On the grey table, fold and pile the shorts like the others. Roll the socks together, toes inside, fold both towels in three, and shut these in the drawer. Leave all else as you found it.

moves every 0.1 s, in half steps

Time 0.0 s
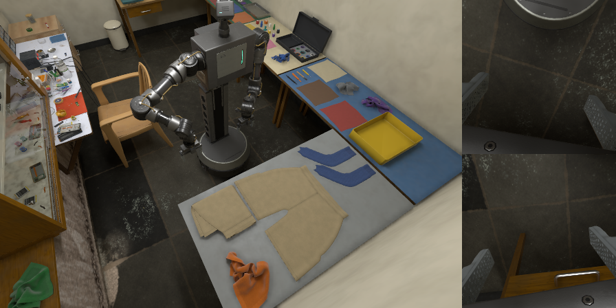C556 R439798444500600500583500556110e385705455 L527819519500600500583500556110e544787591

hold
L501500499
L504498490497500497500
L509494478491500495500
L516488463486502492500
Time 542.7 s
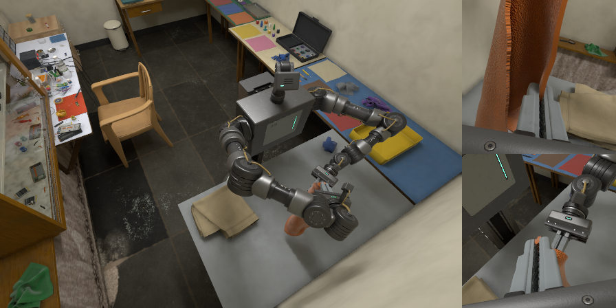C556 R588692341519552583597500478004e510660333 L591738354427522435434503575003e694703428

R505502494497534500500 L533496509512504484500
R504502496496536502500 L531494508512504484500
R504502496497536503500 L533494506511502483500
R504502496499534501500 L531494508509502484500e499440518
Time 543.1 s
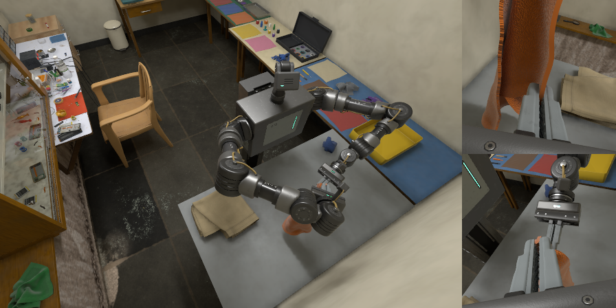C556 R589692340538554575589500455004e499660332 L597737356429535439436503577003e695692432

R507504496497534500500 L531492508509502484500e498442520
R507504496497534500500 L533492506512502484500
R507504496499536501500 L533492506512502484500
R504504496499536501500 L531490505511504483500
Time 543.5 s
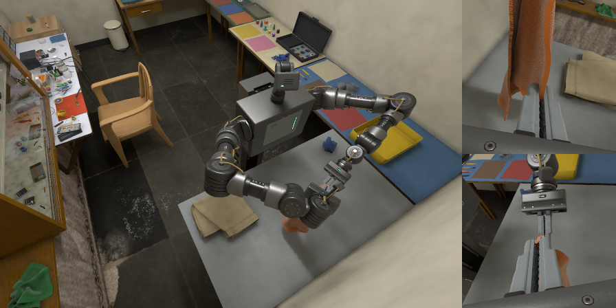C556 R590693339554556563576500435004e490661332 L604736357432547443437504578003e695681436

R504504496499534501500 L531490505511504483500
R504504496499534501500 L531490505511502483500
R505504494497534503500 L530490506511502483500
R505504494497536503500 L531490505512502484500
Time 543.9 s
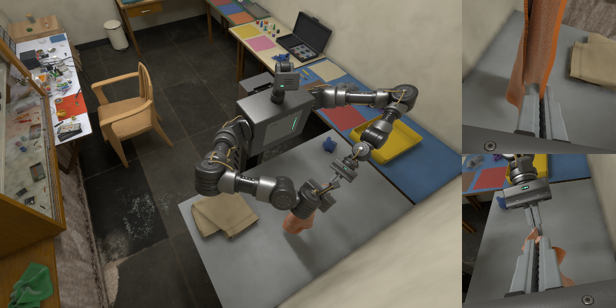C556 R591694338566557548559500419004e482662333 L610734358438559448439505579003e693672439

R507504496499536501500 L530488503512504484500
R505504494499536501500 L530488503512504484500
R505504494499534501500 L528488502511502483500
R504506496499534501500 L527488503509502484500
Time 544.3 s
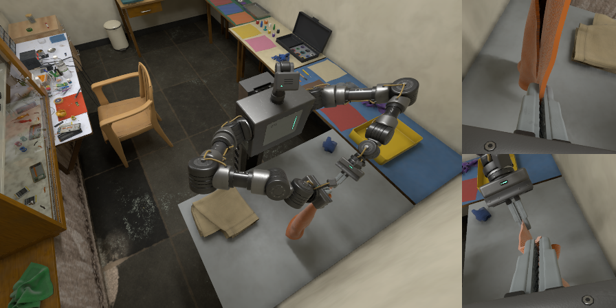C556 R593696337575558531538500407004e477661335 L616731359444569455441505581003e690665441

R506506497499534501500 L528486505509502484500e477458504
R504506496499536504500 L530486503511502483500
R505504494499534504500 L528484502511502483500
R505506494500534503500 L527486501512504484500
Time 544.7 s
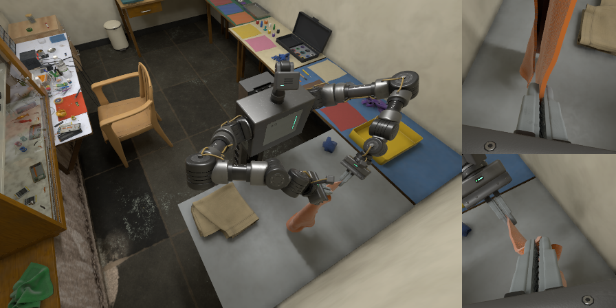C556 R594697336579560512515500401004e475659337 L622728360451578461443505582003e686657442

R505506494500536503500 L527486501512504484500
R504506496500536503500 L527486501511502483500
R504506496500534503500 L527484501511502483500
R504504496499534501500 L527482501511502483500
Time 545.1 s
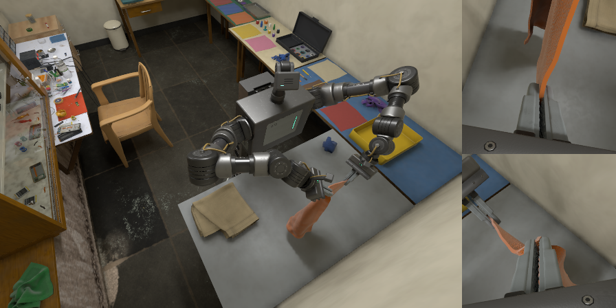C556 R595698335579561493491500400004e477655339 L627725359459586468445505583003e681651441

R505506494500534503500 L525482499511502483500
R505506494499536504500 L525482499512502484500
R505506494499536504500 L525482499512504484500
R504506496500536503500e545454528 L525482499511504483500
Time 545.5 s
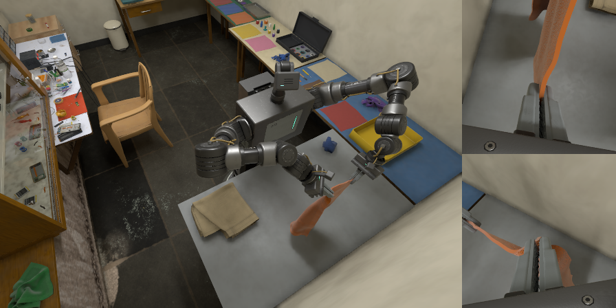C556 R596700334574563475468500405004e483648342 L632721359468592476447504585003e674645439

R504506496500534503500 L523482499511502483500
R503506494500536503500 L521480498511502483500
R503506494500536503500 L523480496512502481500e458480480
R503508494502536504500 L523480496514502483500e458484477
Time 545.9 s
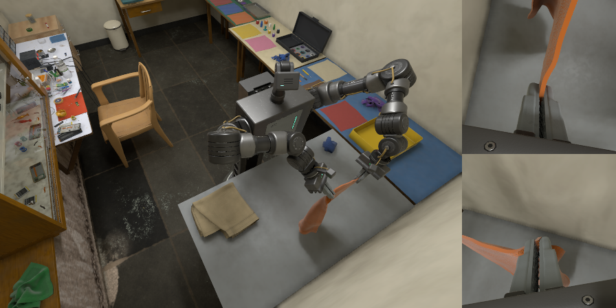C556 R597701334565564459446500416004e493640348 L636717359479596483448503585003e666640436

R505510494502536504500 L523480496512502484500e457484476
R505510494502536504500 L521480495511502483500e451484476
R503508494502534504500 L520480497511502483500e448484473
R500508494502536504500 L518478495512504481500e444486472
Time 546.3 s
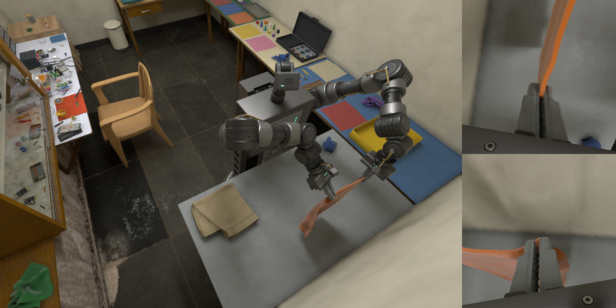C556 R599703333553566446428500430004e506633355 L640713358489599491449502586003e657637431

R501508493500536503500 L517478494512504481500e441488469
R501510493500536503500 L517478494511502483500e438490469
R501508496502530504500 L515482495510502487500e447494475
R500506497502522504500 L514486497508502488500e460498479
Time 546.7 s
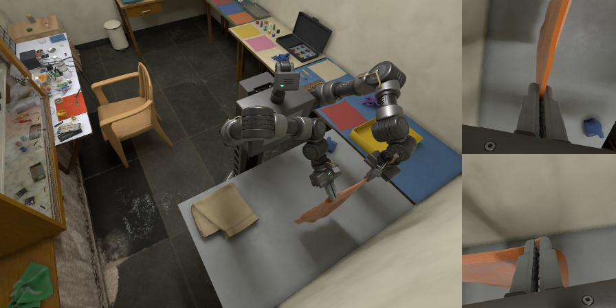C556 R600704332540566437415500447004e519630362 L643709356498600498451500587003e646635425

R497504497500514503500
L503498500
hold
hold
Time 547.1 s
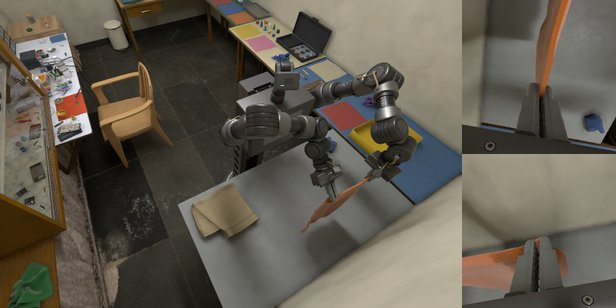C556 R600704332537566435413500450004e522630364 L643708356500600500451500587003e644635424

hold
hold
hold
hold
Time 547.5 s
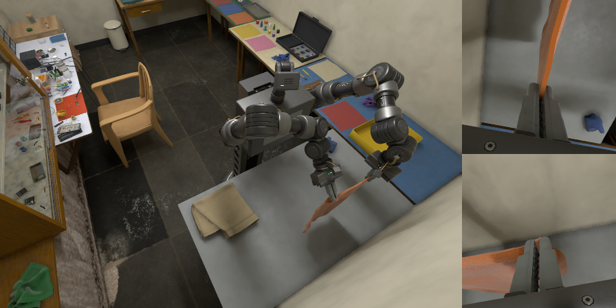C556 R600704332537566435413500450004e522630364 L643708356500600500451500587003e644635424

hold
hold
hold
hold
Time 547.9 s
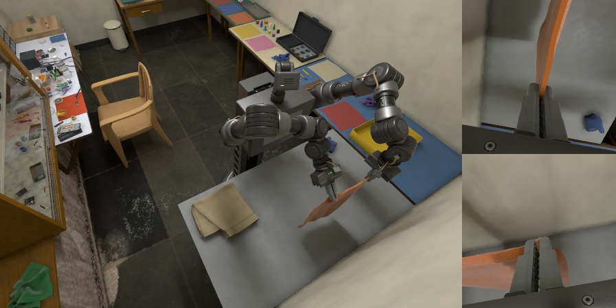C556 R600704332537566435413500450004e522630364 L643708356500600500451500587003e644635424

hold
hold
hold
hold
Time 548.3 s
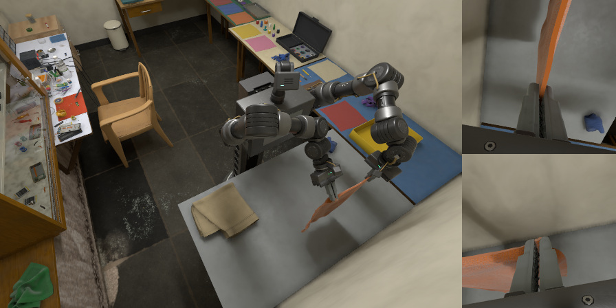C556 R600704332537566435413500450004e522630364 L643708356500600500451500587003e644635424

hold
hold
hold
hold
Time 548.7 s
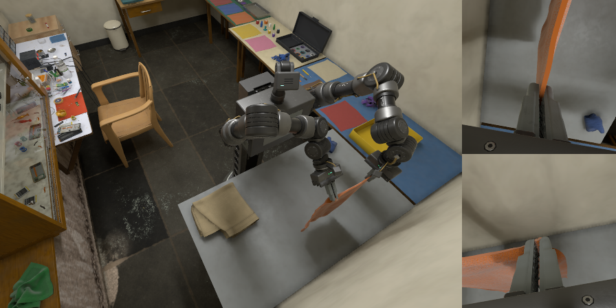C556 R600704332537566435413500450004e522630364 L643708356500600500451500587003e644635424

hold
hold
hold
hold
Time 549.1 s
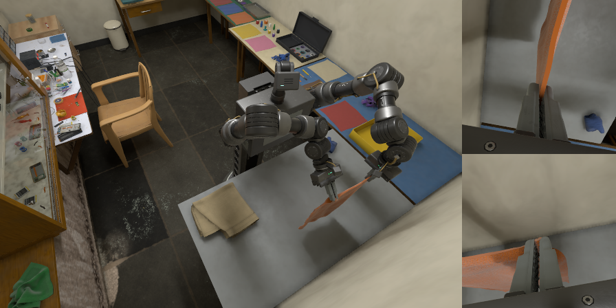C556 R600704332537566435413500450004e522630364 L643708356500600500451500587003e644635424

hold
hold
hold
hold
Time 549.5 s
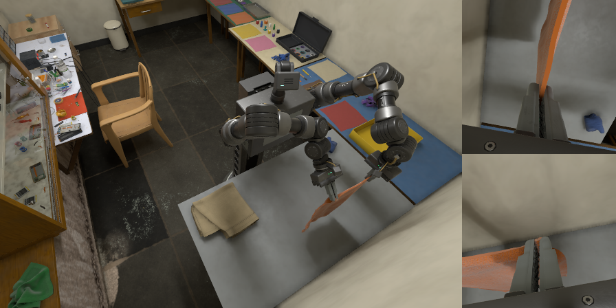C556 R600704332537566435413500450004e522630364 L643708356500600500451500587003e644635424

hold
R504502484 L511500488496500496500
R510502469 L518500473491500495500e505514486
R518504451 L525502455484500491500
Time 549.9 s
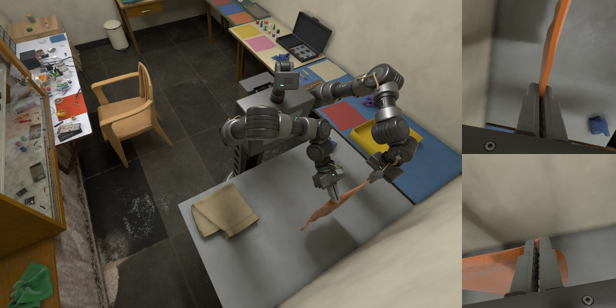C556 R602704328537566435413500450004e523631363 L645708353502600496451505587003e644636423

R524506443503502503500 L531506444481500488500
R524508443 L531506441478500485500e509518484
R521506448 L529506445478498485500e518522487
R517508456 L527506454477498487500
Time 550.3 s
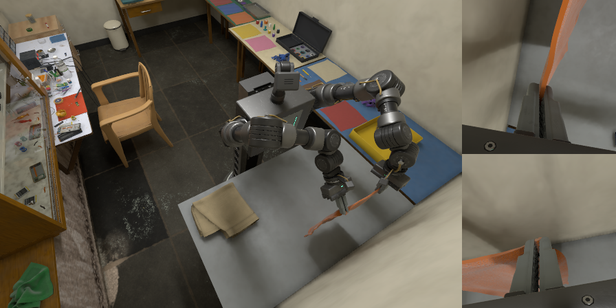C556 R607706318537567436413500451004e525635358 L650709342510598482452521585003e646640419

R514512461 L524508460477500487500
R513522468 L522518465480500489500
R511530474500502503500e522516491 L518528473486500492500
R504540484 L512536484
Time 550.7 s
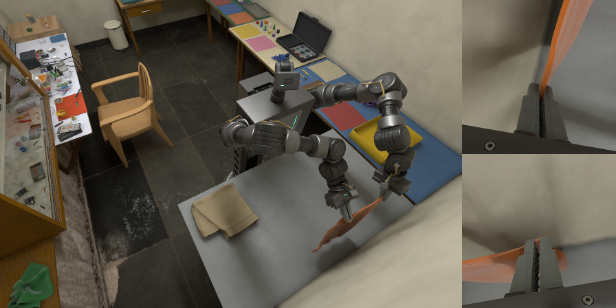C556 R611710312536567436413500451004e529639354 L654713335516594471454533582003e650643419

R498544493 L506544497
R494546500503500503500 L502544504501498499500
R492546506504500504500 L497544509503498500500
R489546509 L496544510504500501500
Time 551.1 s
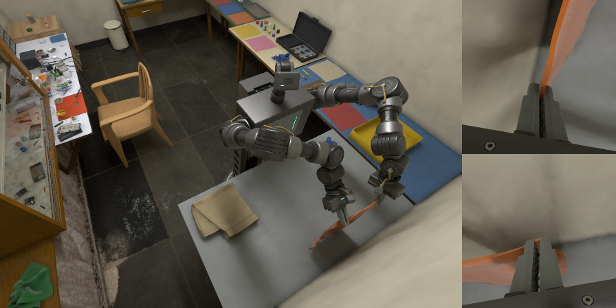C556 R610719313536569437413500451004e531642352 L654722336516595473453532582003e653646417

R488546510502502504500 L495544514
R488544513504502504500 L495544517503500503500
R486544520 L494542521
R482544525504500504500 L489542526504498501500
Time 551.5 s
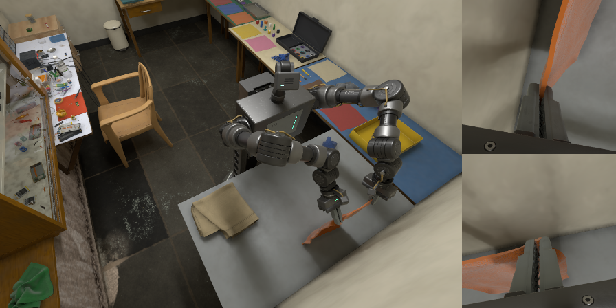C556 R609726315535570438413500451004e533646350 L652729339514596474453529583003e657649416

R480542528e514506502 L487540529
R477542530 L483540533504500501500
R476540535503502506500 L481538537
R473540540 L480538544504500501500
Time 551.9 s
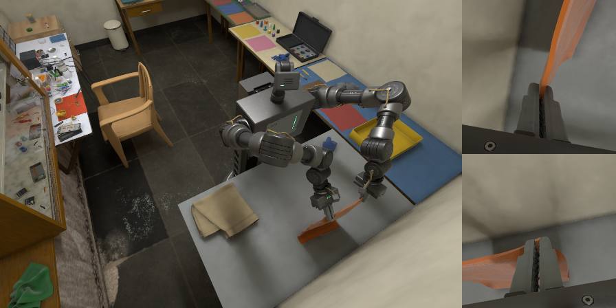C556 R605735323534572439413500451004e535647350 L648738346513596477453526584003e660651417

R470538546504502504500 L478538550
R466538551 L473536555504498501500
R464536556504500504500 L469532559504500501500
R460534564503500506500e531492526 L467532565504500501500
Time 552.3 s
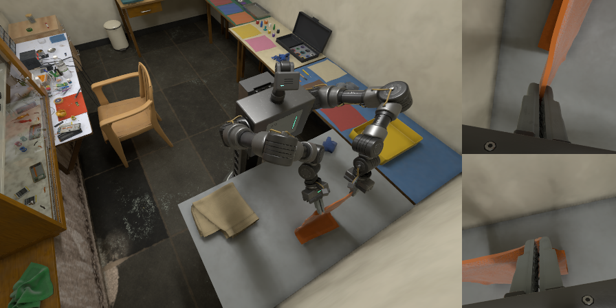C556 R599742333534573441413501450004e538647351 L642745356512597480452524585003e664652419

R458530568503502506500 L465530569504500501500
R464524559 L471524563e505496510
R470518546502502504500 L476516552503498503500e503494508
R480512525 L487510529
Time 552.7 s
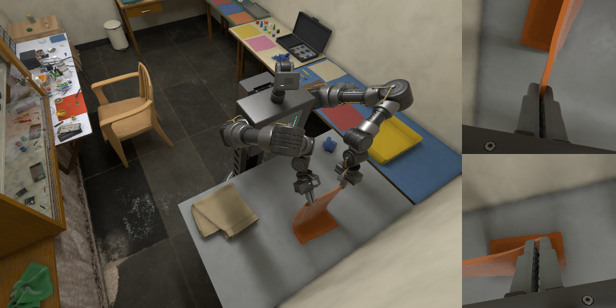C556 R593745344533574442413500451004e545646357 L636749368511598481452522585003e665652420

hold
L499504501
hold
L500500503
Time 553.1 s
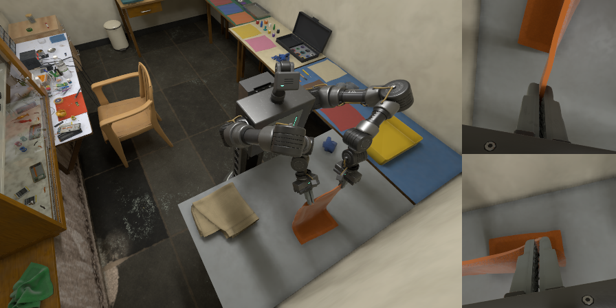C556 R593746344533574442413500451004e546645358 L636750368510598482452521585003e665652421

hold
hold
hold
hold
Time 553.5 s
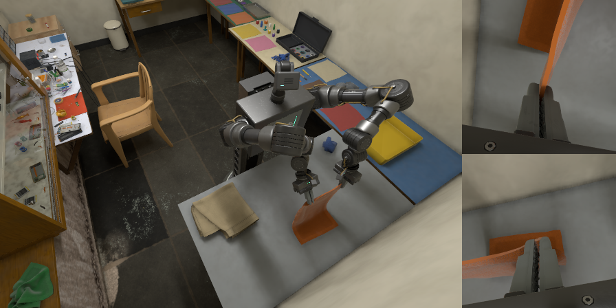C556 R593746344533574442413500451004e546645358 L636749368511598482452521585003e665652421

hold
hold
hold
hold
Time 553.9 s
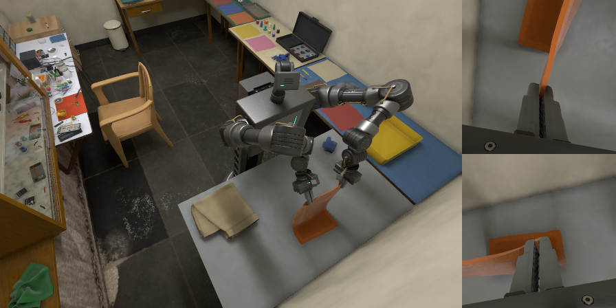C556 R593746344533574442413500451004e546645358 L636749368511598482452521585003e665652421

hold
hold
hold
hold
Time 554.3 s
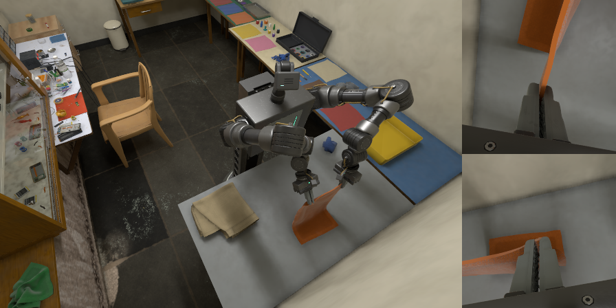C556 R593746344533574442413500451004e546645358 L636749368511598482452521585003e665652421

hold
hold
hold
hold
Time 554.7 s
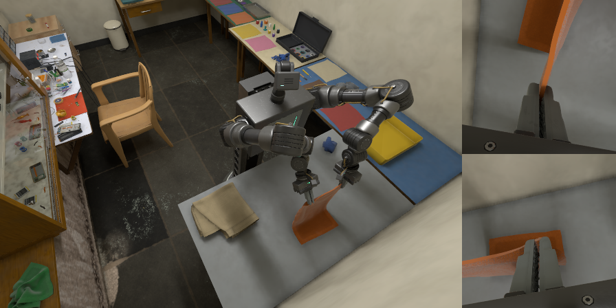C556 R593746344533574442413500451004e546645358 L636749368511598482452521585003e666652421

hold
hold
hold
R492508506504502504500 L499508507501502499500
R489516514506502505500 L496514516503502500500
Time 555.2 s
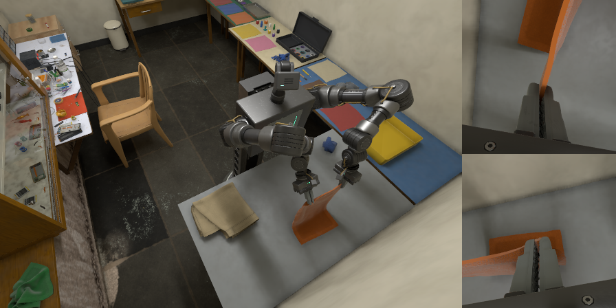C556 R592746345533575442413500451004e545645358 L636750368511598482452521585003e665652420

R485526525507504507500 L491524524504502501500
R483532533509504508500 L488530530504502501500
R483536536512504508500 L490536534506504503500
R481538537512504508500 L488536536506504503500
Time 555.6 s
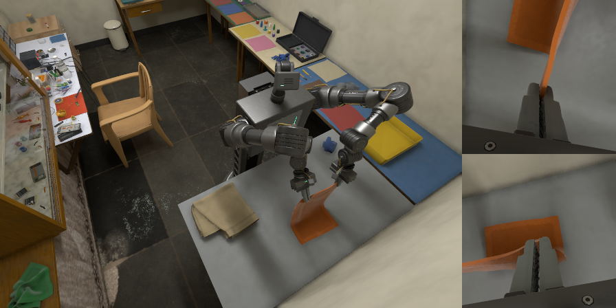C556 R590752351529579446412500452004e549648359 L634755373509598484453518587003e667655419

R480538536512504508500 L487536534506504503500
R480538536512504508500 L485534533506504503500
R481538535512504508500 L486536536506504503500
R480538536512504508500 L486536536506504503500
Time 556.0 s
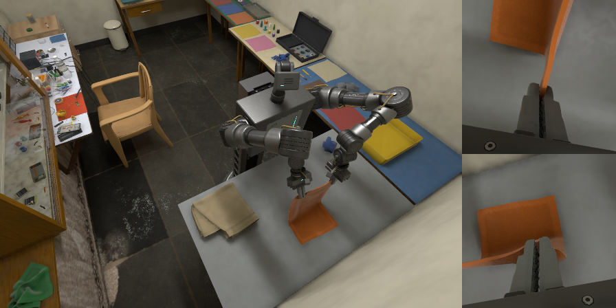C556 R587759357525584452411500454004e554651359 L631762380507599487456515588003e668659417

R481536535512504508500e523516508 L487536534506504503500
R481538535513504510500e522518509 L486536536506504503500
R481538535512504511500e521522504 L486536536506502503500
R480538536512504508500 L484536537506500503500
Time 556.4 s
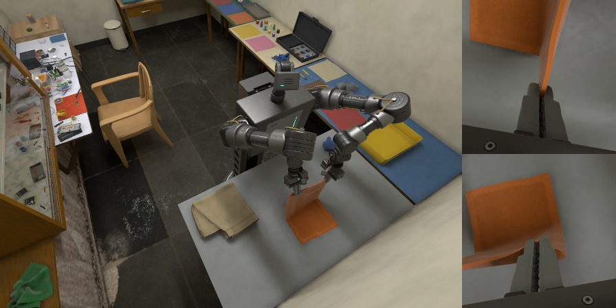C556 R584766364520588458410500456004e558655360 L628769386505599490457511590003e669664415

R479538537512502508500 L483536539506500503500e492520482
R477540539512500508500 L481538540506500503500
R476540540512500508500 L480540542506500503500
R477540542512500508500 L480540544506500503500
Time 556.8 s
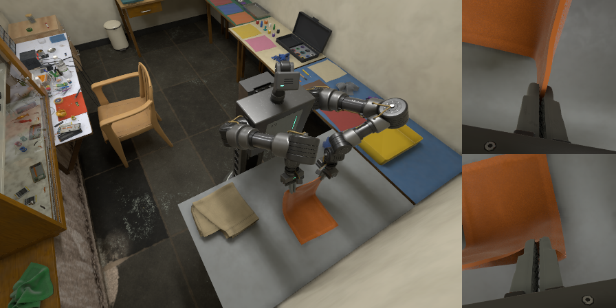C556 R581772371517591463410500457004e563661360 L625776393504600493457508590003e668668411

R480540539512500508500 L482540543506500503500
R480538536512500508500e515546484 L483538539506500503500
R480536530513500507500e505554469 L485536533507500504500
R482534525513500507500e500550470 L487532526509500503500
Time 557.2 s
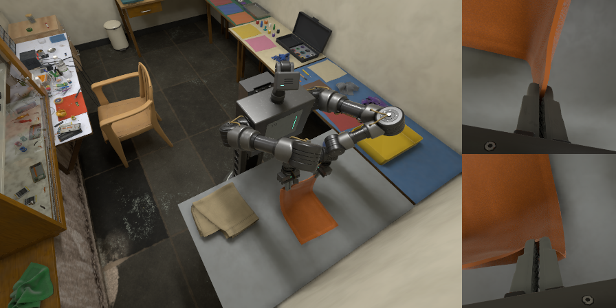C556 R578780378514595470410500457004e566670357 L621783400502600497457504590003e667675406

R489530514510500507500e499538477 L492528517510500504500
R493526504 L497524509511500505500
R502522489 L507520493517500508500
R509520473499500501500 L512518478523500511500
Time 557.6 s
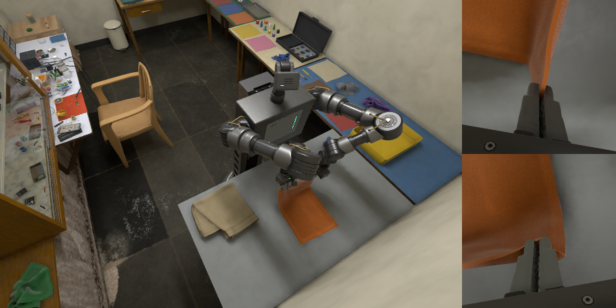C556 R577785380512596476410500457004e566676353 L620789403499600503458496591003e669681406

R512520464496502502500 L515518467524500512500
R512520461494502500500 L514518464523500511500
R513522463493500499500 L515520467519500509500
R512524464493500499500e491536478 L515524470517500508500
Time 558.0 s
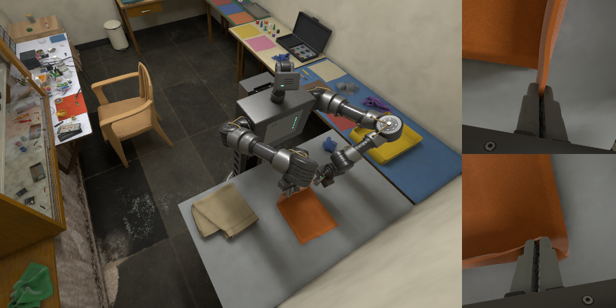C556 R581790372513595472410500457004e564680350 L624793395491598520459478588003e672686406

R510526466493500499500e488548472 L515526470517500508500
R510528466493500499500e489548476 L516528468519500506500e497546486
R510532466493500499500e498540490 L513528468519498506500
R510534469491500497500e503536494 L513530471519498509500
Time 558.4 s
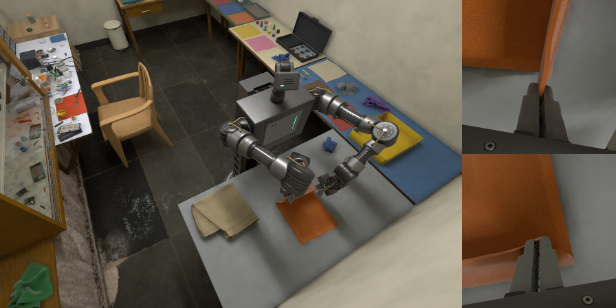C556 R583795366515593468410500457004e562689345 L626798389485594532460465585003e670694403

R510536471491500497500 L513532474517500508500
R509538473491500497500 L513534474517500508500e471546475
R506542473490500499500 L512536476517500508500e470556477
R506544473489500498500 L512538478520500508500e461564474
